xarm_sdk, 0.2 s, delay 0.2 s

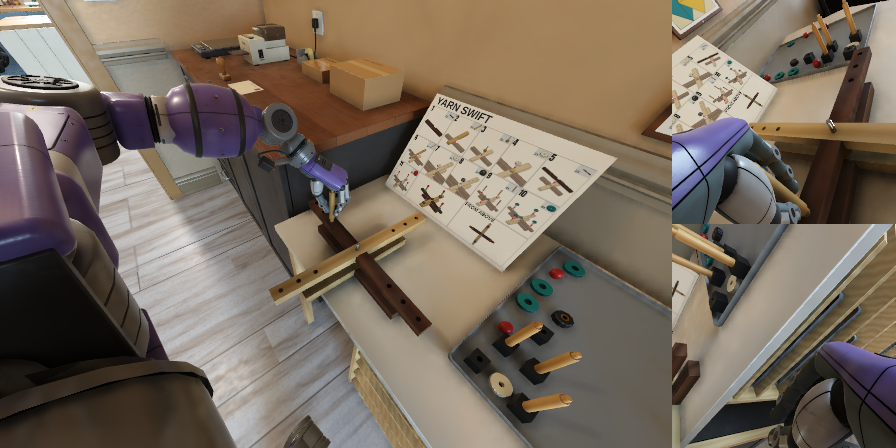R 172 -53 17, 23 96 -15, 70 -27 -66, 5, tips 15 37 124, 21 56 125, 4 56 125, -13 57 121. L 462 366 107, 2 -3 -100, -57 82 -4, 5, tips 15 -36 124, 24 -59 125, 6 -55 126, -10 -42 59. Base. Head 45 47. Camera 170 56 505, 48 48 -73, 71 -71 0
right.set_servo_cartesian([171.8, -53.0, 16.8, -102.6, -47.4, -4.0])
right.set_gripper_position(40)
right.move_thumb(14.7, 36.8, 124.3)
right.move_index(21.3, 56.4, 125.4)
right.move_middle(4.1, 56.2, 124.8)
right.move_ring(-12.8, 56.9, 121.3)
left.set_servo_cartesian([461.9, 365.5, 106.6, -177.9, -0.1, -144.9])
left.set_gripper_position(49)
left.move_thumb(15.4, -36.2, 124.1)
left.move_index(23.7, -58.6, 125.4)
left.move_middle(5.7, -54.7, 125.5)
left.move_ring(-9.9, -42.1, 59.0)
base.move(0.0, 0.0, 0.0)
head.move(45.1, 46.9)

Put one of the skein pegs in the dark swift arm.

right.set_servo_cartesian([172.0, -53.1, 16.5, -102.6, -47.4, -4.0])
right.move_thumb(14.6, 36.8, 124.3)
right.move_index(21.3, 56.6, 125.4)
right.move_middle(3.3, 56.3, 125.4)
right.move_ring(-12.8, 56.8, 121.3)
left.set_servo_cartesian([462.0, 365.5, 103.1, -177.9, -0.1, -144.9])
left.set_gripper_position(0)
left.move_thumb(15.4, -42.2, 123.1)
left.move_index(22.5, -53.9, 123.5)
left.move_middle(5.8, -52.9, 124.3)
left.move_ring(-9.8, -42.1, 59.0)
base.move(-0.1, -0.1, 0.0)
